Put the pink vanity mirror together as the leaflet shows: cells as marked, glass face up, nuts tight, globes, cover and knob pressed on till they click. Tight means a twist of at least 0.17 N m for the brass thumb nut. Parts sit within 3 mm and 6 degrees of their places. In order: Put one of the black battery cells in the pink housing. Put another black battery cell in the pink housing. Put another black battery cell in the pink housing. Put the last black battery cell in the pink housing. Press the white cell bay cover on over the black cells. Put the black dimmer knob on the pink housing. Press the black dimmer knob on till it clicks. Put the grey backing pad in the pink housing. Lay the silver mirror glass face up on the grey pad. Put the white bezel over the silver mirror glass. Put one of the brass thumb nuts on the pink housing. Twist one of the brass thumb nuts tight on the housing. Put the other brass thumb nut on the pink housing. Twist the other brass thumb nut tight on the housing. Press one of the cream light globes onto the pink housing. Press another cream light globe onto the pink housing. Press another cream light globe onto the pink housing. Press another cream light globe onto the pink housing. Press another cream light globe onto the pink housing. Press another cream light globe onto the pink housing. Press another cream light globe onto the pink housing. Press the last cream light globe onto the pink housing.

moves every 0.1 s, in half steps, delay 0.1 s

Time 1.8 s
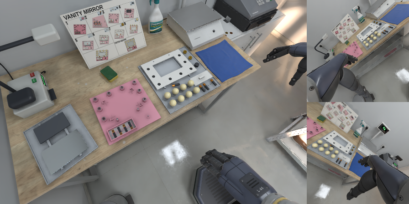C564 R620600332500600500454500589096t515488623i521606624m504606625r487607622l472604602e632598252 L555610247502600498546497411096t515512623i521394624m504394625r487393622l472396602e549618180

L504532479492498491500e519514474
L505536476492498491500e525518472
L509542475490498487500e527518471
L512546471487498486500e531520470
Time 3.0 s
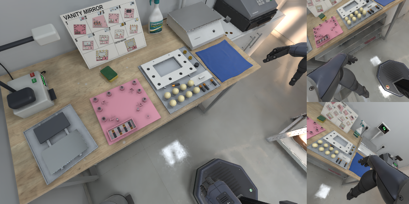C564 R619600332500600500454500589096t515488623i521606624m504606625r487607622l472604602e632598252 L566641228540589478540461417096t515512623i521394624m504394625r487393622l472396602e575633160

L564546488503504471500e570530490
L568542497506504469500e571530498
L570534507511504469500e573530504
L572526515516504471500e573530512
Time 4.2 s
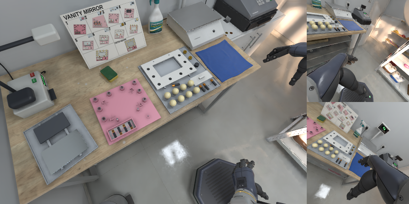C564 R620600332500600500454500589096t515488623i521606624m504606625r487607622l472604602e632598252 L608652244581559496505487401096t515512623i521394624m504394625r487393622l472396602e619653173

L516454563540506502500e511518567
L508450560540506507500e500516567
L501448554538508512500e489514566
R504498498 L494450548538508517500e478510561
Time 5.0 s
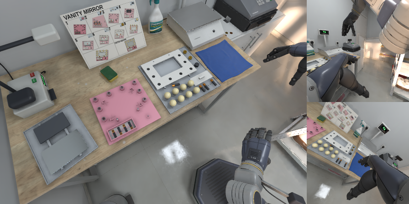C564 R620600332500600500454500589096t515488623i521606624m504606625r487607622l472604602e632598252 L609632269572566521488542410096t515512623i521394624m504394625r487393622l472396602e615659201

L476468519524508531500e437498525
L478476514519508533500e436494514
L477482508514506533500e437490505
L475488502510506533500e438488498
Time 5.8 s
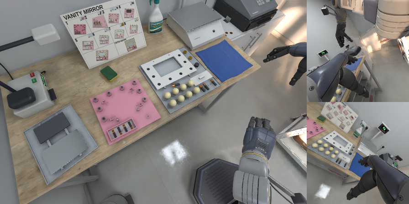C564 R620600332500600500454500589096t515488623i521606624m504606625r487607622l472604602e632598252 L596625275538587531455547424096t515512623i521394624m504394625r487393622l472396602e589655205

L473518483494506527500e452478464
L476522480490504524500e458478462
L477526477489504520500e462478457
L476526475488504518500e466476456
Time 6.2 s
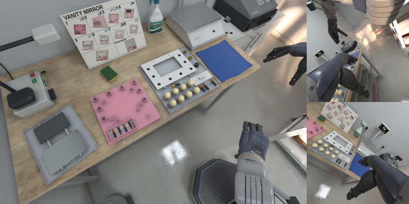C564 R620600332500600500454500589096t515488623i521606624m504606625r487607622l472604602e632598252 L589630271521594526444533424096t515512623i521394624m504394625r487393622l472396602e578650197

L477526473487504516500e471476458
L479528470487504514500e478476457
L482528468488502512500e482478458
L485524470488502512500e485480461
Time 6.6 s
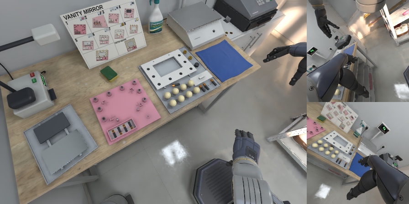C564 R620600332500600500454500589096t515488623i521606624m504606625r487607622l472604602e632598252 L583636265510598516438519424096t515512623i521394624m504394625r487393622l472396602e572645187

L487522471487502510500e485478465
L488522472488502507500e490480467
L492520475489500505500e495484472
L492516477491500504500e496486476
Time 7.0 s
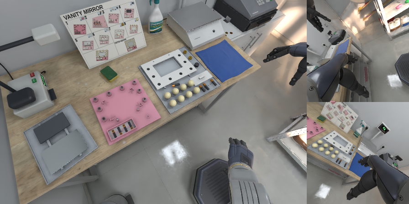C564 R620600332500600500454500589096t515488623i521606624m504606625r487607622l472604602e632598252 L579642258503600507436507423096t515512623i521394624m504394625r487393622l472396602e570641179

L494512481493500503500e496488480
L497510484494500502500e496490484
L499508487496502502500e497492488
L501504493
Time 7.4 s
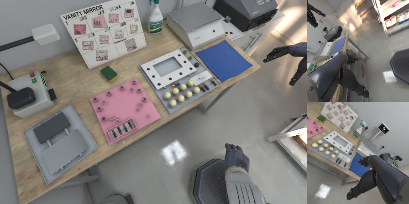C564 R620600332500600500454500589096t515488623i521606624m504606625r487607622l472604602e632598252 L577645254501600501436501423096t515512623i521394624m504394625r487393622l472396602e569639174

L503500497498500501500
hold
hold
hold
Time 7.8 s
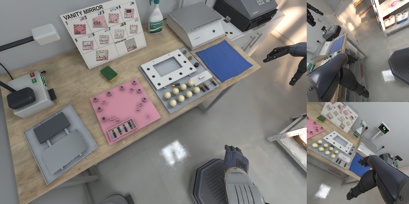C564 R620600332500600500454500589096t515488623i521606624m504606625r487607622l472604602e632598252 L576646253500600500436500423096t515512623i521394624m504394625r487393622l472396602e569638173

hold
hold
L506498498
hold
L504498498
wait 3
B503504500
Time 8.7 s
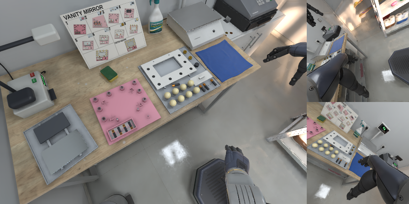C564 R620600332500600500454500589096t515488623i521606624m504606625r487607622l472604602e632598252 L577646252500600500436500423096t515512623i521394624m504394625r487393622l472396602e569638173

B508510501
B513517501
B518523501
B523529502
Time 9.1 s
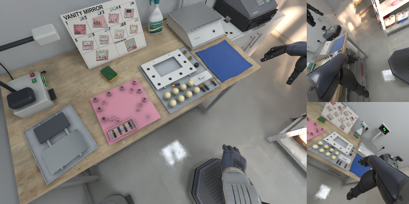C564 R615599332500600500454500589096t515488623i521606624m504606625r487607622l472604602e627598253 L573645253500600500436500423096t515512623i521394624m504394625r487393622l472396602e564638174

B527534502
B531539502
B534544503
B537547503
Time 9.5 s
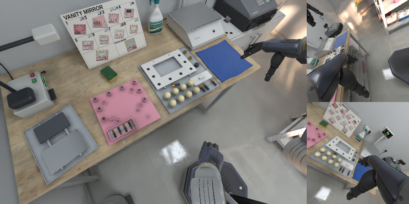C564 R595600336500600500453500588096t515488623i521606624m504606625r487607622l472604602e608598256 L553646256500600500436500423096t515512623i521394624m504394625r487393622l472396602e546638177

B539550503
B541552503
B542554503
B543554503
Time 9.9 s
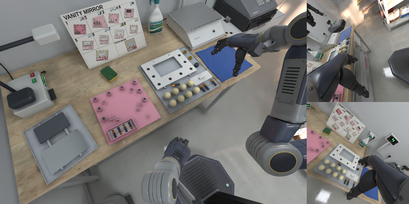C564 R566600340500600500452500588096t515488623i521606624m504606625r487607622l472604602e580598261 L525646260500600500437500422096t515512623i521394624m504394625r487393622l472396602e518638181

B542554503
B541553503
B540551503
B538548503
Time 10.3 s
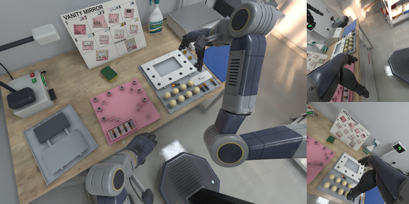C564 R535600345500600500452500588096t515488623i521606624m504606625r487607622l472604602e549598265 L494646265500600500438500422096t515512623i521394624m504394625r487393622l472396602e489638185

B535545503
B532541503
B528536502
B524530502
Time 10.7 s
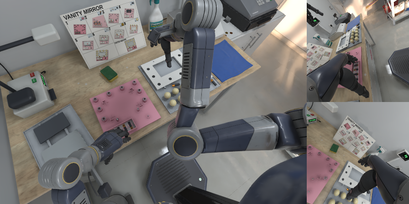C564 R508600349501600500451500587096t515488623i521606624m504606625r487607622l472604602e523598269 L468646268500600500438500421096t515512623i521394624m504394625r487393622l472396602e464638188

B520525501
B515519501
B509512501
B504505501
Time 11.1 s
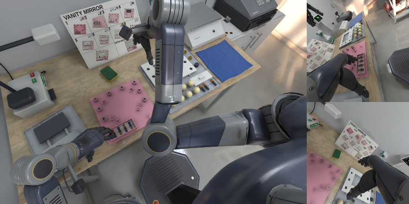C564 R493600351501600500450500587096t515488623i521606624m504606625r487607622l472604602e509598271 L454646270500600500439500421096t515512623i521394624m504394625r487393622l472396602e449638190

hold
hold
hold
hold
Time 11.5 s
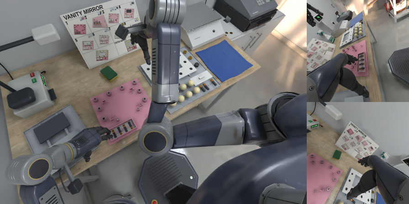C564 R492599351500600500450500587096t515488623i521606624m504606625r487607622l472604602e507598272 L453646270500600500439500421096t515512623i521394624m504394625r487393622l472396602e448638190

hold
hold
hold
hold
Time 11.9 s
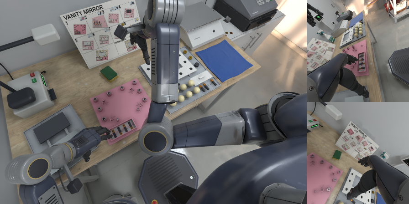C564 R491600351501600500450500587096t515488623i521606624m504606625r487607622l472604602e507598272 L452646270500600500439500421096t515512623i521394624m504394625r487393622l472396602e448638190

hold
Ri499500500m500490500r500497501
Ri497500500m500466493r500476499l501488505
Ri495500500m501446471r501442481l505457504
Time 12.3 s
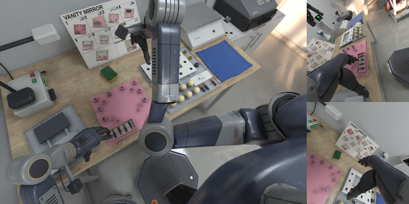C564 R492600351500600500450500587096t515488623i521606624m504604625r487606622l472604602e507598272 L452646270500600500439500421096t515512623i521394624m504394625r487393622l472396602e448638190

Ri495500500m502453457r502442455l507438480
Rm501476463r503465451l505452456
Rl502481459
Rm501498493l500499478
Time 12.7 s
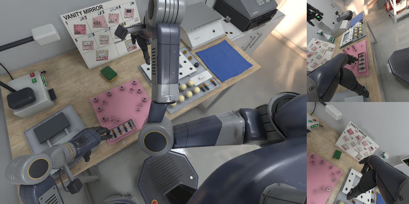C564 R492600351500600500450500587072t515488623i515605624m505545584r490540580l478539583e507598272 L452646270500600500439500421096t515512623i521394624m504394625r487393622l472396602e448638190

Rm501499495l500502494
Rr500501496l501501496
R509502501500502500500t500505502i500490502m500500498 L498500501500498500500
R528514503500510500500t500512502i500483502 L480506509500488500500
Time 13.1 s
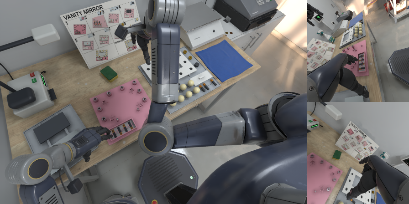C564 R492600351500600500450500587072t515488623i515605624m507543575r490540569l479539561e507598272 L452646270500600500439500421096t515512623i521394624m504394625r487393622l472396602e448638190

R551530509500520500500t500511501i500485501 L458512518500476500500
R580548514500532500500t500512500i500489500 L432520529500462500500
R599560519500540500500t500510500i500489500e514552498 L412526538501452502500
R606562520500542500500t500511500i500489500e516554497 L404528539501446502500
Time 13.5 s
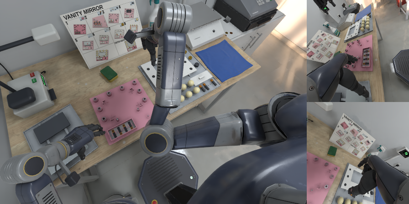C564 R502606353500600500464500593049t515501625i515587626m506543574r490540566l479539559e509604272 L442649274501600500454500411096t515512623i521394624m504394625r487393622l472396602e448639192

R607562517500542500500t500511500i500489500e519552505 L402528540501444502500
R608564519500544500500t500510500i500488500e521550508 L400530540501446502500
R606564520500544500500t500509500i500494500e522548510 L400530540501446502500
R606564520501542497500t500509500i500494500e523546514 L401528542501444502500
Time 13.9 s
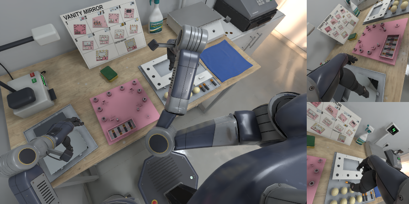C564 R525621357500600500496500600028t515515625i515572626m506543574r490540566l479539559e513615272 L420656283501600500493500400096t515512623i521394624m504394625r487393622l472396602e445639196

R606564520501542497500t500510500e524544516 L401528542501444502500
R606564518500544500500t500509498i501486497m500500499r500500499e526540519 L400528540502446504500
R606562518500544500500t500503500i500498500m500501500e525536522 L404526539502448504500
R608562519500542500500t500508498i501493498m500500499e524532527 L417522535501452502500
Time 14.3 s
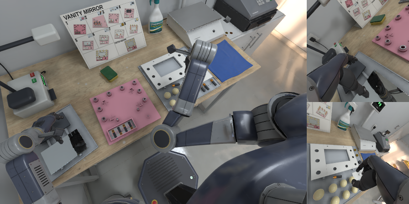C564 R548635361500600500529500596012t515526624i515564625m506543574r490540566l479539559e518625276 L398663293501600500535499406096t515512623i521394624m504394625r487393622l472396602e440637204

R608564519500542500500t500500501i500505501m500500501e523528529 L432518529501460502500
R606564518500544500500e523526534 L448512522502472504500
R606564518502544499500t500497501i499505501e525522537 L467508514502482504500
R606564518502542499500e525518544 L485502506501490502500
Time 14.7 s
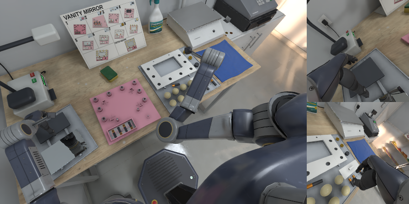C564 R572649366499600500559501581010t515529624i516564625m506544574r490540566l479539559e523631283 L382667299501600500561499420096t515512623i521394624m504394625r487393622l472396602e435634212

R603562517500540500500
R593558515500538500500
R577552513501532497500
R550542509501520497500
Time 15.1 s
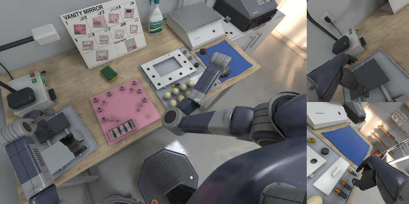C564 R594663369499600500581501559012t515528625i515565625m506544575r490540566l479539559e529634294 L380668300501600500564500423096t515512623i521394624m504394625r487393622l472396602e434634214

R526532504500510500500
R512516502
hold
R500500500
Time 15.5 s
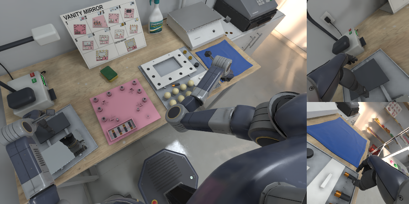C564 R601671371500600500587500550012t515528625i515565625m506544575r490540566l479539559e533636297 L380668300500600500564500423096t515512623i521394624m504394625r487393622l472396602e434634213

hold
R501504497
R502520495
R504536494502498499500
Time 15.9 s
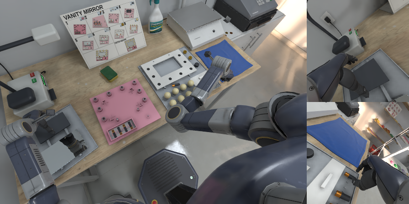C564 R601671371500600500587500550012t515528625i515565625m506544575r490540566l479539559e533637296 L380668300500600500564500423096t515512623i521394624m504394625r487393622l472396602e434634213

R504538494e506512482
R503528497500498500500
R502514499
hold
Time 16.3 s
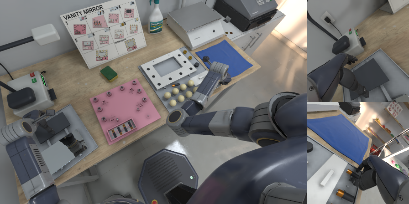C564 R601678370500600501586499551012t515527625i515565625m506544575r490540566l479539559e534639293 L380668300500600500564500423096t515512623i521394624m504394625r487393622l472396602e434634214

hold
hold
R502506499t500506500i500495500
hold
Rt500507500i500495500
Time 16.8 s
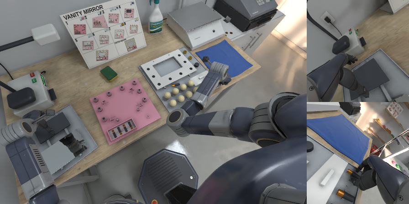C564 R601678370500600501586500551011t515528625i515565626m506544575r490540566l479539559e534639293 L380668300500600500564500423096t515512623i521394624m504394625r487393622l472396602e434634214

Rt501507499i501495500
Rt501508499i501495500
Rt500508499i500498500
Rt501506499i500501500
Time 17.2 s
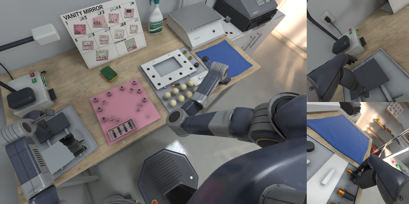C564 R601678370500600500586500552005t514531625i516558626m506544575r490540566l479539559e534639293 L379668300500600500564500423096t515512623i521394624m504394625r487393622l472396602e434634214

Rt501509497i501494498m500500499
Rt502514496i502488496m500500497r500500497l500500498
Rt502519494i502485495
Rt502518494i502488495m500500497r500500497l501500497
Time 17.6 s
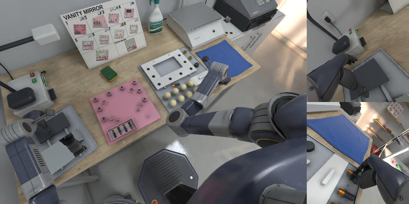C564 R601678370500600500586500552004t514531625i516556625m506544573r490540565l479539559e534639293 L379668300500600500564500423096t515512623i521394624m504394625r487393622l472396602e434634214

Rt502519494m500500497r500500497
R506502499i502489496m500500497r500500497l501500498
R506482499m500500497r500500497l500500498
R503454497
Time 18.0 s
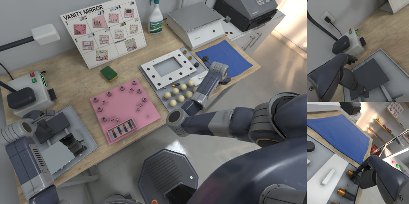C564 R601678370500600500586500552003t514532625i516556625m507544570r490540561l479539555e534639293 L380668300500600500564500423096t515512623i521394624m504394625r487393622l472396602e434634214

R486428482t503516495i502486495m500500497r500501497l500500498
R467422464
R442450440m500500497l500501498e466486436
R422484420e472496393
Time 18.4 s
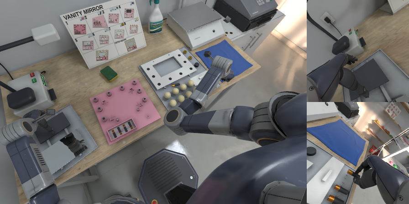C564 R597665366500600501586499551002t514534624i516557626m507544566r491540558l479539553e530636292 L380668300500600500564500423096t515512623i521394624m504394625r487393622l472396602e434634214

R415500412t504516495m500501497r499501499e486498369
R415504412498502501500e496490367
R415504412r499501499l500501499
R413504413
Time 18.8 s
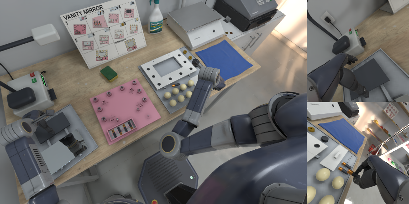C564 R579663348501600501586499551002t514534625i516557626m507545563r490541557l479540552e526634265 L379668300500600500564500423096t515512623i521394624m504394625r487393622l472396602e434634213

R408506417
R405506421r500502499
R403506426
R399504432
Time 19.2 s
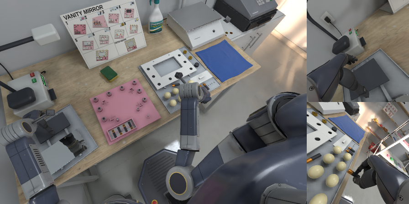C564 R558664330500600501586499551002t515534625i516557626m507545563r490542556l478541551e531629239 L380668300501600500564500423096t515512623i521394624m504394625r487393622l472396602e434634214

R395504436498502501500
R392504440e502468469
R388504448e490468482
R386504453e482472494
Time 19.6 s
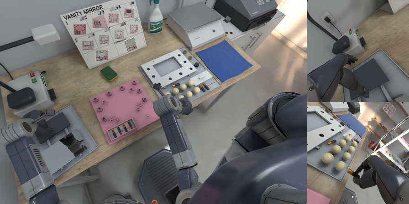C564 R535664316501600501587499550002t515534625i516557626m507545563r490543556l478541551e535622227 L380668300500600500564500423096t515512623i521394624m504394625r487393622l472396602e434634214

R387504459e473472507
R385504464e466472517
R384504467e459472526
R385502469e456472534
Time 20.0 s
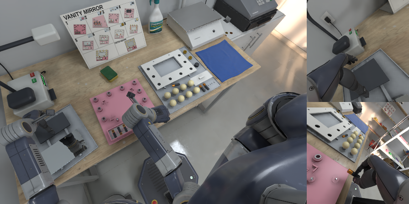C564 R509665307501600500587499550002t515534625i516557626m507545563r490543556l478541551e530616228 L380668300500600500564500423096t515512623i521394624m504394625r487393622l472396602e434634214

R387502470e453470542
R394504471t502515495i503485494e454472550
R412506477e460474550
R431508481499502503500
